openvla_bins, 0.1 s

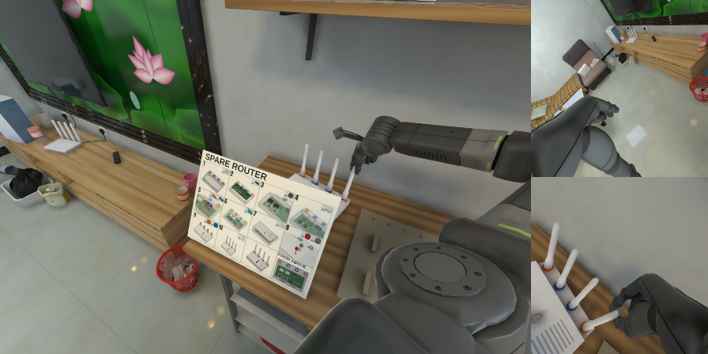R 306 -27 734, -1 74 67, 34 -63 70, 0, tips 8 38 124, 25 52 126, 6 45 69, -10 42 62, -21 41 56. L -513 235 44, -1 75 66, 76 44 -48, 96, tips 15 12 123, 21 -106 124, 4 -106 125, -13 -107 122, -28 -104 102. Base. Head -39 40. Camera 638, 1 -75 -66

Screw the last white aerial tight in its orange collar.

128 128 128 128 128 128 0 128 128 128 128 128 128 128 128 128 128 128 128 128 128 128 128 128 128 128 128 128 255 128 128 128 128 128 128 128 128 128 128 128 128 128 128 128 128 128 128 128 128
